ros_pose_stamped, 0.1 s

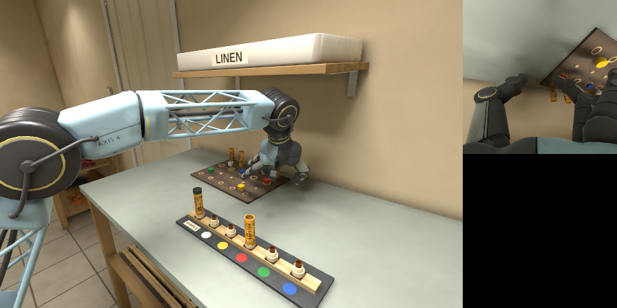R 845 28 82, 38 29 -88, -56 83 3, 48, tips 0 -37 176, 30 124 157, 0 34 178, -30 122 159. Camera 358 -481 416, 48 81 -33, 85 -52 -5
pose: {position: {x: 0.8452, y: 0.0276, z: 0.0820}, orientation: {x: -0.278, y: 0.928, z: 0.087, w: 0.231}}
gripper: {position: 0.0478}
thumb: {thumb_x: 0.0000, thumb_y: -0.0367, thumb_z: 0.1760}
index: {index_x: 0.0303, index_y: 0.1244, index_z: 0.1569}
middle: {middle_x: 0.0000, middle_y: 0.0344, middle_z: 0.1777}
ring: {ring_x: -0.0303, ring_y: 0.1222, ring_z: 0.1592}

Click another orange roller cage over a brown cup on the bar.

pose: {position: {x: 0.8734, y: 0.0696, z: 0.0935}, orientation: {x: -0.341, y: 0.894, z: 0.126, w: 0.263}}
gripper: {position: 0.0481}
thumb: {thumb_x: 0.0000, thumb_y: -0.0372, thumb_z: 0.1756}
index: {index_x: 0.0303, index_y: 0.1246, index_z: 0.1572}
middle: {middle_x: 0.0000, middle_y: 0.0345, middle_z: 0.1777}
ring: {ring_x: -0.0303, ring_y: 0.1255, ring_z: 0.1560}
